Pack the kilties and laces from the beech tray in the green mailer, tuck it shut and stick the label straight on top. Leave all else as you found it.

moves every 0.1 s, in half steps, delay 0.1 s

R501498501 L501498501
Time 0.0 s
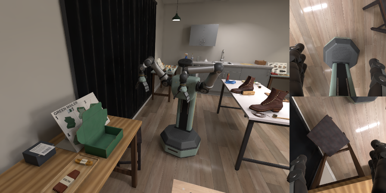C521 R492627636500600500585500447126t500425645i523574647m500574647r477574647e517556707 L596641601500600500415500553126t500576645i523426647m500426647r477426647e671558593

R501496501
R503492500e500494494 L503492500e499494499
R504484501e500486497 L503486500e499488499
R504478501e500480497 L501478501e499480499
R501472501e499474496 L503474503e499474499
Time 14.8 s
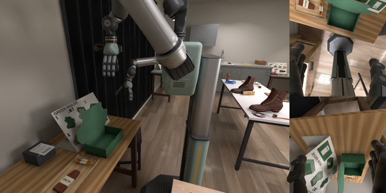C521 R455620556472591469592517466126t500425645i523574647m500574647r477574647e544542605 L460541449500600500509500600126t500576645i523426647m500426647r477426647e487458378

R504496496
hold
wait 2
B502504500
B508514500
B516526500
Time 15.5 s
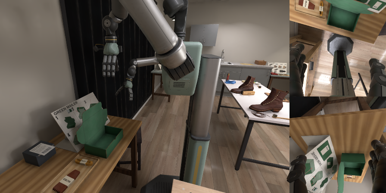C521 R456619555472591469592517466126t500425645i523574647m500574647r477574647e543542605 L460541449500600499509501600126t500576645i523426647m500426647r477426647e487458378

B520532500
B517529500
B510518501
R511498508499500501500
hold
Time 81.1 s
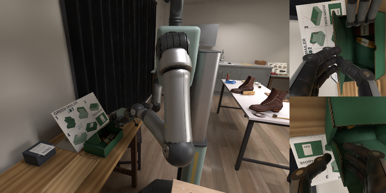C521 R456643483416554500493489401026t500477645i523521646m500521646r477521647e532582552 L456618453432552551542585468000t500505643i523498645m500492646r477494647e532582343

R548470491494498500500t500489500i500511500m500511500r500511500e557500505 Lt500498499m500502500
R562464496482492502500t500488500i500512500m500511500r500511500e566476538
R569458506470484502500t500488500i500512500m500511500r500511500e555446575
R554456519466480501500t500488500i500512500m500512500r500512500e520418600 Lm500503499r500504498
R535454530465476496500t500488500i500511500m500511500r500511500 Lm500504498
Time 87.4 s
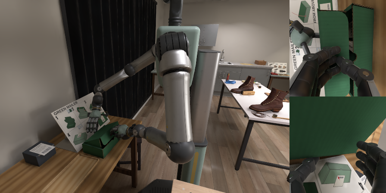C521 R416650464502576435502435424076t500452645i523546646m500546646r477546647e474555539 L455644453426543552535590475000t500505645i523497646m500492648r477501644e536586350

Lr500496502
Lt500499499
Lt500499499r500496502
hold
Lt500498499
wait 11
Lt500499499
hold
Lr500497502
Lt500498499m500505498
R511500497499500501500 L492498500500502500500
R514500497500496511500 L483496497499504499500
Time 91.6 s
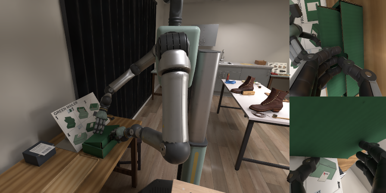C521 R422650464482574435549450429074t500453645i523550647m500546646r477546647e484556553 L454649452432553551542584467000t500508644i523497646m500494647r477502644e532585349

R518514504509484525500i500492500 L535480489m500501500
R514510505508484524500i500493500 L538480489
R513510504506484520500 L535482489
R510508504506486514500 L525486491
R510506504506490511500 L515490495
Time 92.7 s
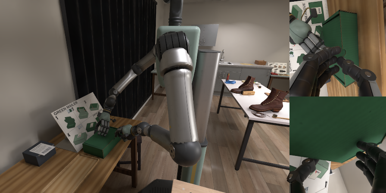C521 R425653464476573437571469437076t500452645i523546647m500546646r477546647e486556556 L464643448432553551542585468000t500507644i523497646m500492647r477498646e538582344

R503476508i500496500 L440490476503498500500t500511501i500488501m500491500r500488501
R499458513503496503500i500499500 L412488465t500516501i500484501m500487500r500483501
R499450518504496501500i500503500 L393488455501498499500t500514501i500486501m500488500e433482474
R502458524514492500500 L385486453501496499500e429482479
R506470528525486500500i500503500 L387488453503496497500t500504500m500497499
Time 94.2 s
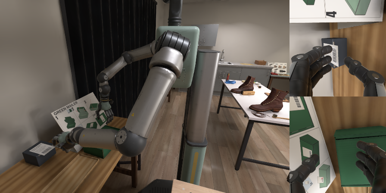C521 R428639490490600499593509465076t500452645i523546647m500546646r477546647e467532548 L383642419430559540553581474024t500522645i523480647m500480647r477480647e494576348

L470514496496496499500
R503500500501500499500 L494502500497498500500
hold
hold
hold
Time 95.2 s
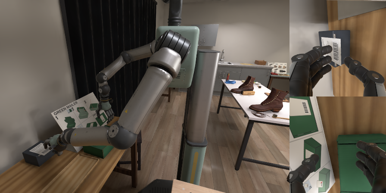C521 R428639491491599504594510467076t500452645i523546647m500546646r477546647e466532546 L374646417430562536555579472024t500522645i523480647m500480647r477480647e487576354

L490508504
L479516510500498500500
L476518513
L480516512
L482510507
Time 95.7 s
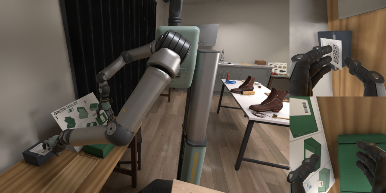C521 R428639491491599504594510467076t500452645i523546647m500546646r477546647e466532546 L370649419430562535556579473024t500522645i523480647m500480647r477480647e484576360

L485508505
L486508503
L485508505
hold
L499500501
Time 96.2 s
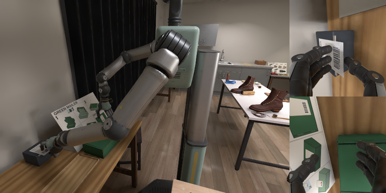C521 R428639491490599504594510467076t500452645i523546647m500546646r477546647e466532546 L365653421429562535555579473024t500522645i523480647m500480647r477480647e480575366

hold
hold
hold
hold
Lt500488500m500514496
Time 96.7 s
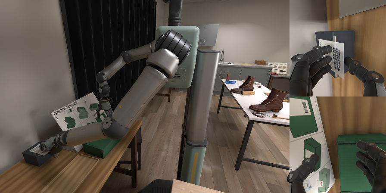C521 R428639491490599504594510467076t500452645i523546647m500546646r477546647e466532546 L365653421429562535555579473024t500522645i523480647m500480647r477480647e479575367

Lm500516494
Lm500516494
Lm500513495
Lt500497500m500511496
Lt500495500m500513495
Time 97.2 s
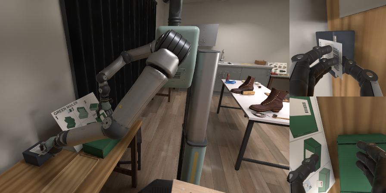C521 R428639491490599504594510467076t500452645i523546647m500546646r477546647e466532546 L365653421429562535555579473000t500512645i523480647m500494642r477480647e479575367

Lt500492499
Lt500490497
Lt500488495
L501502501t500488494
Lt500488493
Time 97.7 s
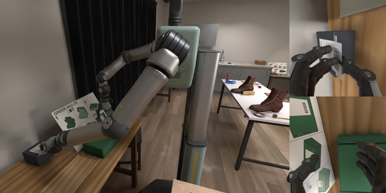C521 R428639491490599504594510467076t500452645i523546647m500546646r477546647e466532546 L365652421429561535555579473000t500510646i523480647m500495643r477480647e479575366

hold
L503502500
L506492500t500501500
L510478498e501494482
L520458497t500502501e509492464
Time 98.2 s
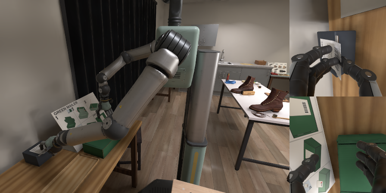C521 R428639491491599504594510467076t500452645i523546647m500546646r477546647e466532546 L365651421429561535555579473000t500510645i523480647m500496642r477480647e479575366

L527442495t500499500e516492454
L525438494t500496499
L525440494t500492497
L535434495
L554434496499502499500
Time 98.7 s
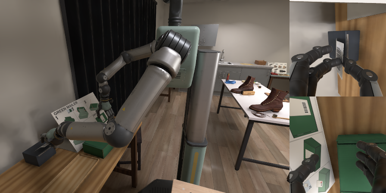C521 R428639491490599504594510467076t500452645i523546647m500546646r477546647e466532546 L371636419429562535555579473000t500513646i523480647m500500641r477480647e484573354

L572442497
L586454503499502499500t500494498
L595468508t500491496e544490454
L595478514500502500500t500488495e543490461
L595490525t500486493e545498471
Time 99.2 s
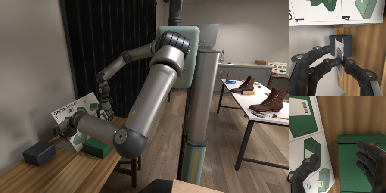C521 R428639491490599504594510467076t500452645i523546647m500546646r477546647e466532546 L392624419430563535556578471000t500513646i523480647m500500641r477480647e496570339

L594498535501502501500t500484492
L587504542501502501500t500483491
L584508551500504500500
L578514561
L573518568500502503500t500499500
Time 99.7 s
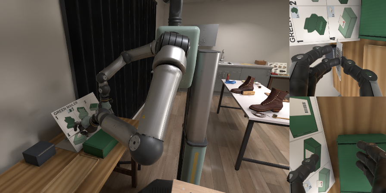C521 R428639491491599504594510467076t500452645i523546647m500546646r477546647e466532546 L416624430431563537555578470000t500510645i523480647m500498641r477480647e507572335

L565518574500502503500t500499501
L559520577e511538552
L555522581500502500500t500495499
L552522581t500492498
L545518568501502501500t500489496
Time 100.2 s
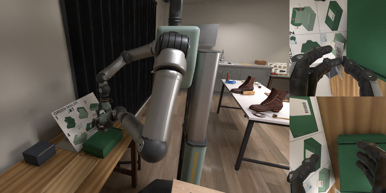C521 R428639491491599504594510467076t500452645i523546647m500546646r477546647e466532546 L432630450432562538554578469000t500513647i523480647m500500641r477480647e513582347

L538514556501502501500
R503498500 L523508531
L509500511
hold
L501498499
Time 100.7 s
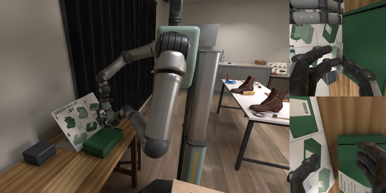C521 R428639491490599504594510467076t500452645i523546647m500546646r477546647e466532546 L439632460432562539553579469000t500512647i523480647m500499641r477480647e515588357

hold
hold
L506514497500502500500
L510528493
L513532490500502500500
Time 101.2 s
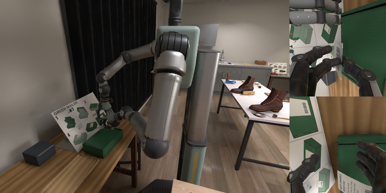C521 R428639491490599504594510467076t500452645i523546647m500546646r477546647e466532546 L439635460432562540553579469000t500512647i523480647m500499641r477480647e515588357

L514530491
L515528493
L517528494
L515526495
L515522495
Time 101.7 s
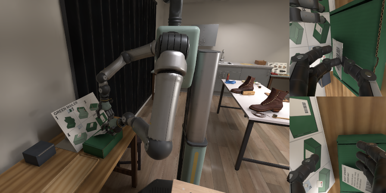C521 R428639491491599504594510467076t500452645i523546647m500546646r477546647e466532546 L443643458432562540553579469000t500512647i523480647m500499641r477480647e518588356

L513520496e499500499
L510518496
L506510497
hold
hold
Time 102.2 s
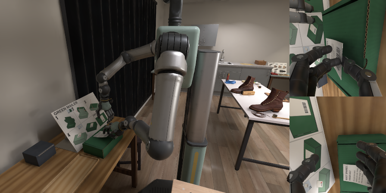C521 R428639491491599504594510467076t500452645i523546647m500546646r477546647e466532546 L445647457432562540553579469000t500512646i523480647m500499641r477480647e519588356

R488504475 L504498501
R474508447500502500500 L507500501500498500500
R468510433 L506500500500496500500
R469510434
R471512441
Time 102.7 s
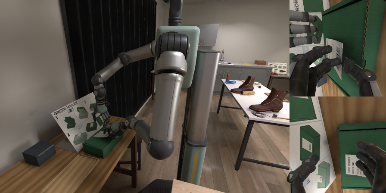C521 R422641481491600504594510467076t500452645i523546647m500546646r477546647e462534536 L445648457432562539554579470000t500512646i523480647m500499641r477480647e520588357

R472514445499502501500
R479520458
R487526471
R495530482
R498526490
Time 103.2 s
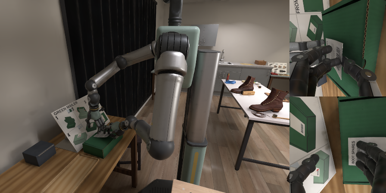C521 R416647469491600503593510466076t500452645i523546647m500546646r477546647e459538520 L445648457432562539554579470000t500512646i523480647m500499641r477480647e520588357

R501524499
R503520500
R503516503
hold
Rr500501500
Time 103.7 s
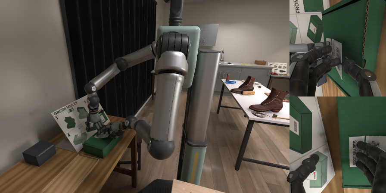C521 R416650468492600503594509466075t500452645i523545646m500545646r477545646e460541516 L446648457432562539554579470000t500511646i523480647m500499641r477480647e520588357

Ri500501501m500501501
Lt500511500m500490505
Ri500502501m500502501 Lt500514499m500487504
Rr500501501 L501498501t500512497
Lt500511496m500489501
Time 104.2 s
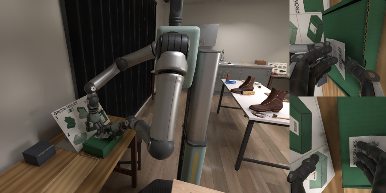C521 R416650468493600503594508466076t500452645i523546646m500546646r477546646e460541516 L445647457432562539554579470012t500520646i523480647m500490645r477480647e520588357

Lt500511497m500489501
Ri500501501 Lt500508499m500488501
Lt500502502m500488501
Ri500500501m500500501 Lt500497503m500491500
hold
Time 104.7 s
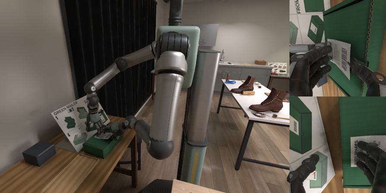C521 R416650468493600502594508466077t500452645i523547646m500547647r477547647e460541516 L445647457431561539553579470036t500528645i523480647m500474646r477480647e520588357

Ri500500501m500500501 Lt500498502
Ri500500501m500500501
Lt500499501
Ri500500501 Lt500499501
Lt500499501
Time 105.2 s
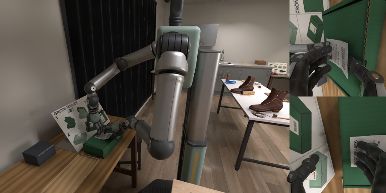C521 R416650468493600503594508466076t500452645i523546647m500546647r477546647e460541516 L446647457432562539554579470037t500526647i523480647m500470646r477480647e520588357

Lt500499501
L506498500t500500497i500497500m500506501r500496500
Rr500499499 L514496497t500503496i500494500m500504501r500494500
Ri500499501m500499500 L527496490
Rm500498500 L538496484t500503496
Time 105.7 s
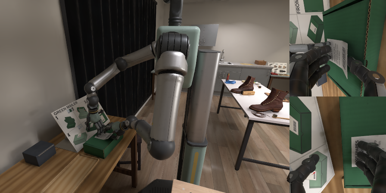C521 R416650468493600502594507466079t500452645i523549647m500549647r477546647e460541516 L447647457431561539554579470035t500527646i523476647m500474647r477476647e520588357

Rr500501500 L546498478
Ri500489501m500492500 L550498474
Ri500486502m500490501 L540504467500498500500t500499498
Ri500483502 L519514457499492501500
Ri500482502m500495501 L499522452499488501500t500499500
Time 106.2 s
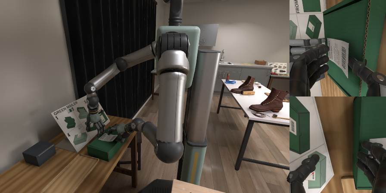C521 R416650467494600502594507465076t500452645i523555646m500546646r477546646e460541516 L455647450430561538553580471037t500529643i523474647m500474647r477474647e526586351

Ri500482501 L482528449500486503500
Ri500481500 L476536450499486501500t500504503e498496493
Ri500481500 L474544450499486501500t500509505e494500497
Ri500486500m500501500 L472548460499490501500t500516507
L472550465t500523508
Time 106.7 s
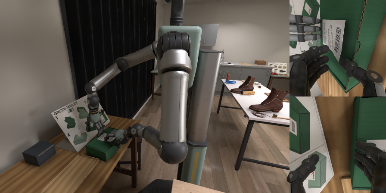C521 R417650467492600502593508465070t500452645i523541646m500540646r477546646e460541515 L451651440425559531555581479017t500509638i523474647m500474647r477474647e528585349

Ri500493501m500506500 L473554471496498501500t500532510
Ri500497501m500508500 L470558474t500540510
R493504499500500500500i500508501m500509501 L493502499500500500500t500542513i500505500m500505500r500505500
Ri500511500m500510501r500500501 L493502499500500500500t500548513
R494504497i500510500m500510501r500500501 Lt500545508
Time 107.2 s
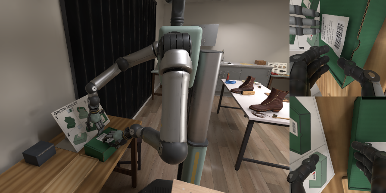C521 R416650468492600502593508465074t500452645i523538647m500543646r477546646e460541516 L449650438426560530557580481018t500513642i523476647m500476647r477477647e527585348

R501504499501500501500i500509499 Lt500541505
Ri500509499r500499500 Lt500541504
Ri500509499 Li500501500m500501500
Ri500507500 L504524499t500543502i500497500m500497500r500497500
Ri500503500 L506514500t500545501i500495500m500495500r500495500
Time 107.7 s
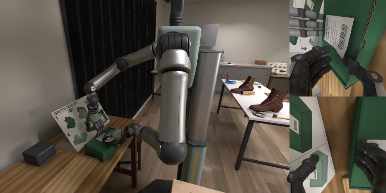C521 R415650467492600503593508465077t500452645i523548646m500547647r477546647e460541515 L448649438426559531556580481021t500518644i523479647m500479647r477479647e527584348

Ri500499500 L508508497
Rm500502500 L514508494
Ri500496501m500501501 L524510484
Ri500496501m500500501 L535512472
Ri500495501 L542516465t500529499
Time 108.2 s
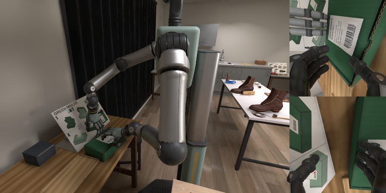C521 R415650467493600502593507465079t500452645i523550646m500549647r477546647e460541515 L449646437425558531556581482041t500533646i523474647m500474647r477475647e528584346

Ri500494501m500498501 L543518461t500527499
Rm500495500 L532518470t500523499
Ri500499500m500491501 Lt500522499
Rm500496500 L505518491t500520500
Ri500501499 Lt500518500
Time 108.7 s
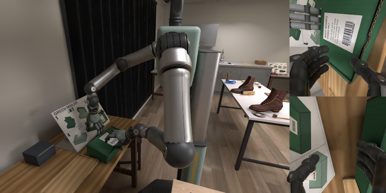C521 R416651467492600503593508465077t500452645i523545647m500547647r477546647e460541515 L455646432425559531556581482043t500535645i523474647m500474647r477474647e532580341

Lt500516501
Ri500501500m500500499 Lt500515501
R501490501 L497514494t500514501
R501482501 L494514497t500512501
R500476500 L490512499t500511502
R499478501 L490512499t500510502
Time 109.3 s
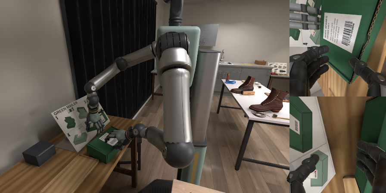C521 R416649467492600503593509465076t500452645i523546647m500546646r477546647e460540517 L455646432426559531556581482041t500533645i523474647m500474647r477474647e531580341

R500478500 L490512499t500509502
R500476500 L490510499t500509502
R500482500 L493502499t500509501e487500502
L496494499t500508501
L499486499t500506501
